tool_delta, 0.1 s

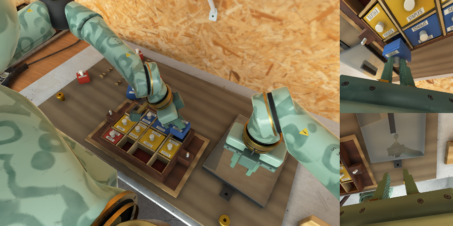R 178 483 223, 0 100 0, 85 0 -53, 30. L 33 521 386, 43 90 8, -18 0 98, 15. Base. Camera 639, 0 78 63, 100 0 0

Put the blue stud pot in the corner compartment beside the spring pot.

R500500500 L503500505501499500494 B500500500
